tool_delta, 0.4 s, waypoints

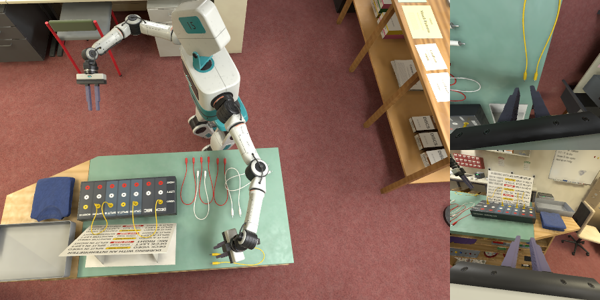R -622 1307 740, 3 49 -87, -100 0 -4, 26. L 2 1413 68, -45 89 -13, 29 1 -96, 29. Base. Camera 1507, 2 93 37, 100 -2 0

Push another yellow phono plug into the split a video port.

R500500500500500500500 L529504572498496498500 B500500500
